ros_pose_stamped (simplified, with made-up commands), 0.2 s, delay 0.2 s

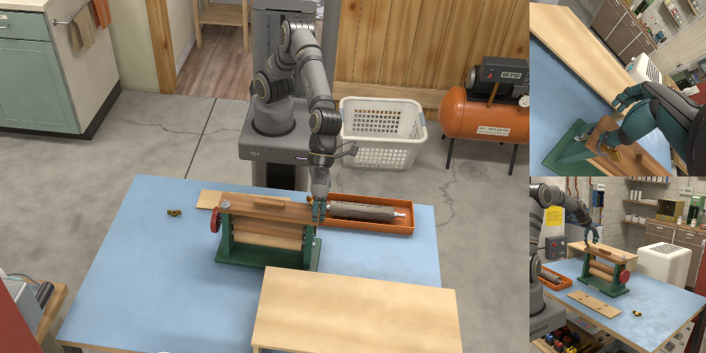R 563 188 1075, 0 0 -100, 100 -4 0, 46, tips 10 7 104, 21 66 105, 5 66 106. Base. Camera 1471 199 2024, -72 -12 -68, -16 99 0
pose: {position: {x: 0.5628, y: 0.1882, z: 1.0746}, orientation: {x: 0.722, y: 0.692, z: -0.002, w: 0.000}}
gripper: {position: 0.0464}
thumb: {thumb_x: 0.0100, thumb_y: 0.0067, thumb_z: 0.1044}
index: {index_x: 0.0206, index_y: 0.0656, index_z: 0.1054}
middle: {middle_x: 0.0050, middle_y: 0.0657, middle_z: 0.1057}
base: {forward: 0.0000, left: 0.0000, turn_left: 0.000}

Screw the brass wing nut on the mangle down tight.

pose: {position: {x: 0.5653, y: 0.1481, z: 1.0743}, orientation: {x: 0.722, y: 0.692, z: 0.000, w: 0.001}}
gripper: {position: 0.0382}
thumb: {thumb_x: 0.0148, thumb_y: 0.0153, thumb_z: 0.1046}
index: {index_x: 0.0205, index_y: 0.0657, index_z: 0.1054}
middle: {middle_x: 0.0049, middle_y: 0.0658, middle_z: 0.1057}
base: {forward: 0.0000, left: 0.0001, turn_left: 0.000}
